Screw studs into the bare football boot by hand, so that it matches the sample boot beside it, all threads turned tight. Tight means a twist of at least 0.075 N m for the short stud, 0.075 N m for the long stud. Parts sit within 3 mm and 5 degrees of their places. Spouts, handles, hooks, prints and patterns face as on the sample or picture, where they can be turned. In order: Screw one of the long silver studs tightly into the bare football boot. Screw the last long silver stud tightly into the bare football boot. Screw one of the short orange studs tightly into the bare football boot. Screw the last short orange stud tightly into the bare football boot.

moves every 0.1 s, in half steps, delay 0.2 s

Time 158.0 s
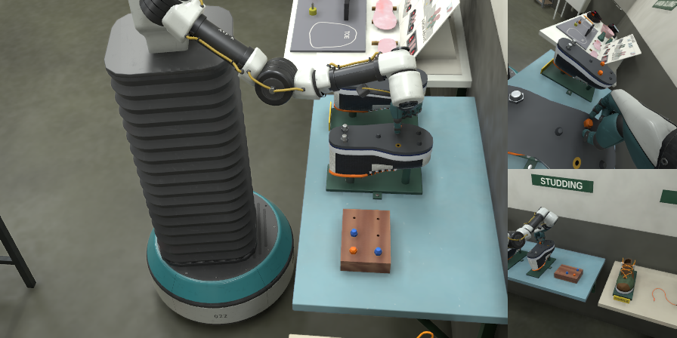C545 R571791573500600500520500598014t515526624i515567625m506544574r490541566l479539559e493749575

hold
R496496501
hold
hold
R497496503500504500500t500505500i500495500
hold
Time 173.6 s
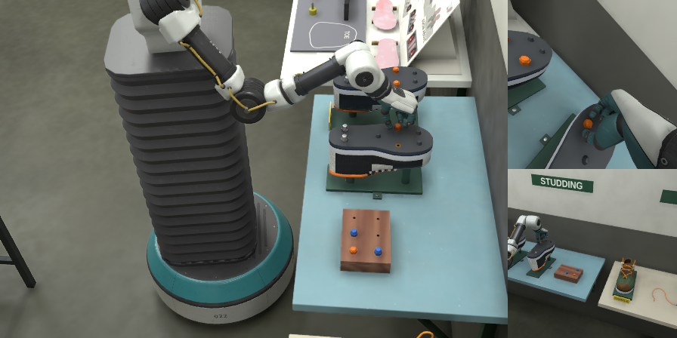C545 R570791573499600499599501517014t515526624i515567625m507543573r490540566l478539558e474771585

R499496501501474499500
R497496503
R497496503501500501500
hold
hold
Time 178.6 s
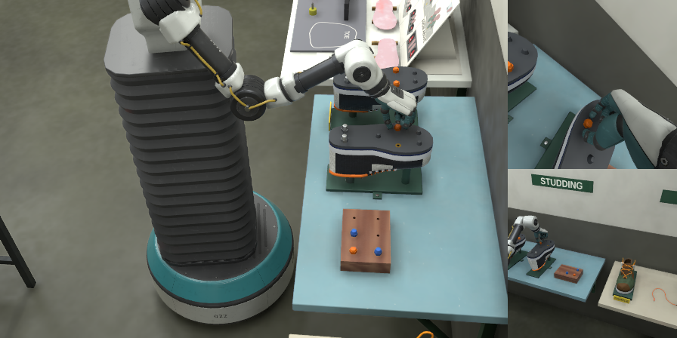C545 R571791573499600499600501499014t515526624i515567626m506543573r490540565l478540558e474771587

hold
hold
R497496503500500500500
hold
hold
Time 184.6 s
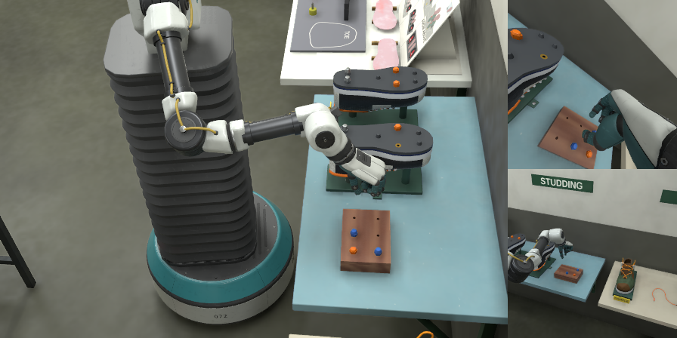C545 R543796518499600499599501486015t515525624i515568626m506543574r490540566l479539560e440750534

R475534452500462500500
R476538454501462499500
R480540461500464500500
R483540470500468500500
R486530483500480500500
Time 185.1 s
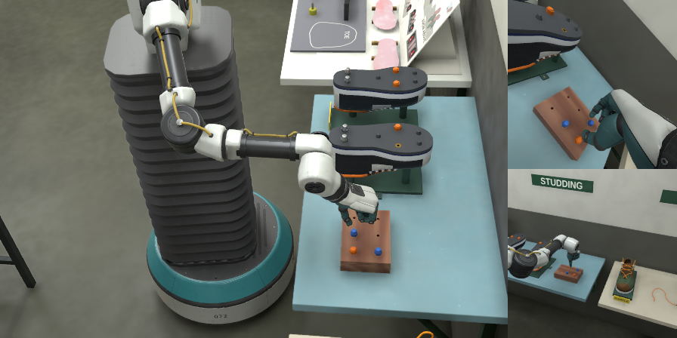C545 R536805504500600500598500521015t515525624i515568626m506543574r490540566l479539560e441744531

R490522490
R494508497
R496500501
hold
hold
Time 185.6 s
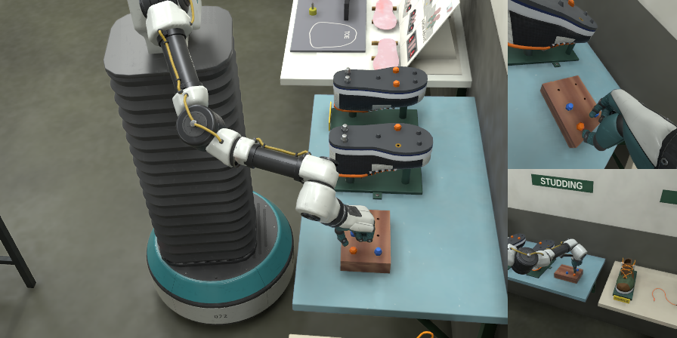C545 R533813498500600500594500535015t515525624i515568626m506543574r490540566l479539560e449747534

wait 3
R500494506
hold
hold
R497496503500498500500
hold
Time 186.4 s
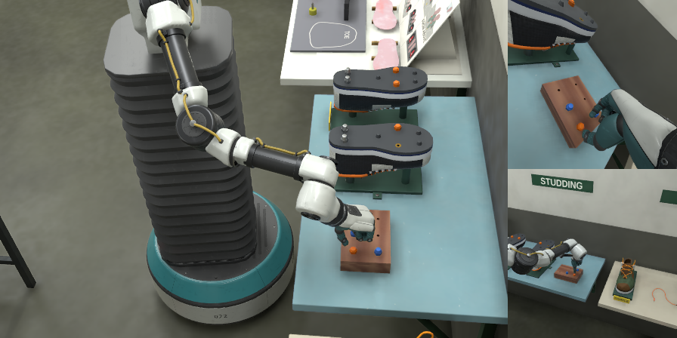C545 R533813498500600500594500535015t515525624i515568626m506543574r490540566l479539560e449747534

R500502503i499500500
R500514503
R500524503
R500530503
R500528503
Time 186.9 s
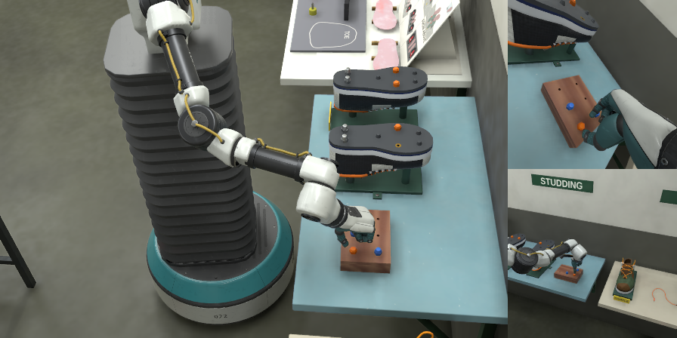C545 R533815498500600500593500536015t515525624i515568626m506543574r490540566l479539560e450748535

R498522504
R497514503
R497506503
R498502504
hold
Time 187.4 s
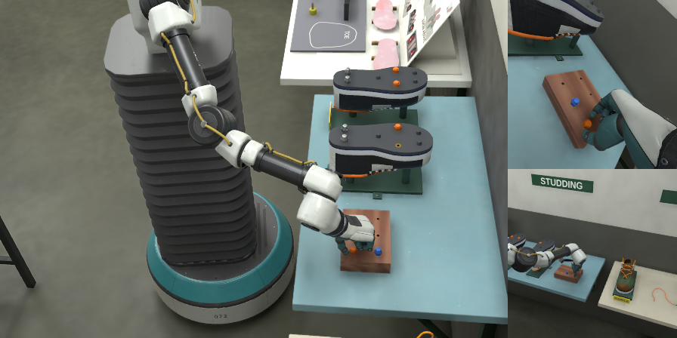C545 R533822498500600500593500536015t515525624i515568626m506543574r490540566l479539560e455750538

Ri500501499
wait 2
Rt500505500i500497500
hold
Rt500505500
Rt500505500i500496500
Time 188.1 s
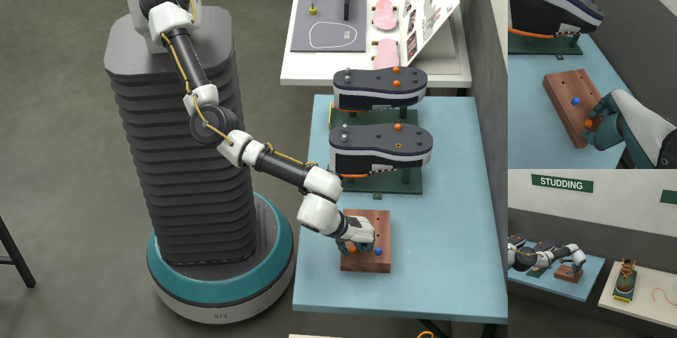C545 R533823498500600500593500536015t515526624i515568625m506543574r490540566l479539560e456750539

Rt500505500
Rt500506499i500496500
R498498504t500506499i500496500
Rt500505499i500496500
Rt500501500i500499500
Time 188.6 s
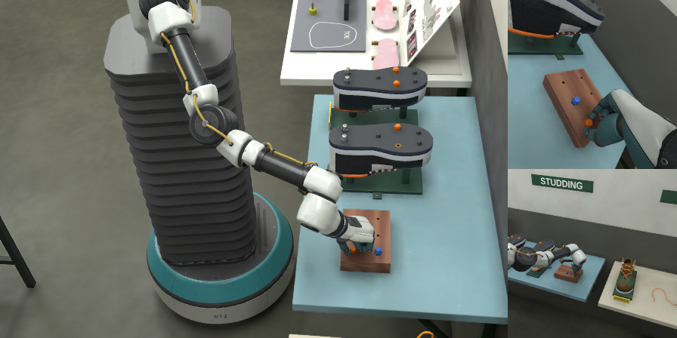C545 R533823498499600500593501536006t515532625i515563625m506543574r490540566l479539560e456750539

Rt501506498i501495498m500500499r500500499l500500499
Rt501510497i501491497m500500497r500500497l501500497
Rt501511497i501490497
Rt501511497m500500497r500500497l501501497
Rm500500497r500500497l501501497
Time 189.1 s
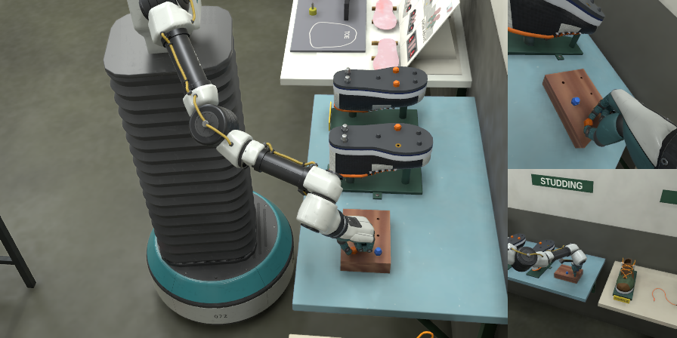C545 R533823498500600500593500536003t515534624i515561625m506543573r490540565l479539558e456750539

Rm500500497r500500497
Rm500500497r500500497l500500498
hold
R497490503m500500497r500501497l500500498
R497480503500498500500
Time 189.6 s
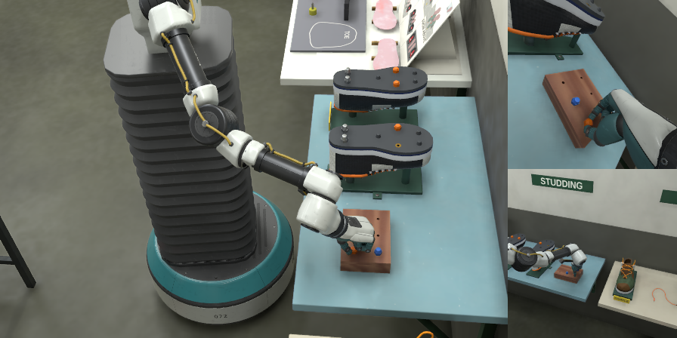C545 R533823498500600500593500536003t515534624i515561625m506544568r490540560l479540554e456750539

R502464511499492499500m500500497l500501499
R509452524499484499500i502490497r499501499l500501499
R518442537500476500500
R526434552500470500500m500501499r499501499l500501499
R535430563500466500500
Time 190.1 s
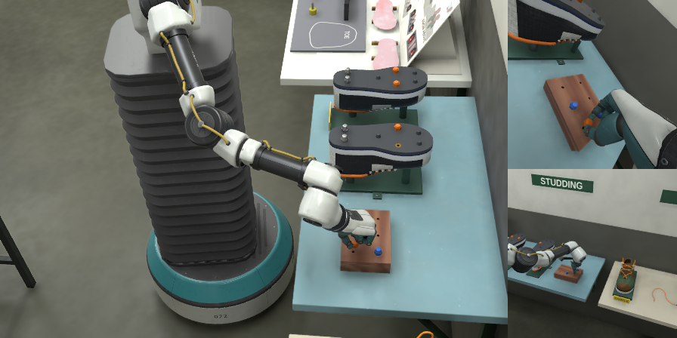C545 R534817500500600499591500542003t515534624i515561625m506544564r490541557l479541552e453749537

R539430571500464500500
R543432575501462501500
R544436577501462501500
R545440581500462500500
R544444579500462500500
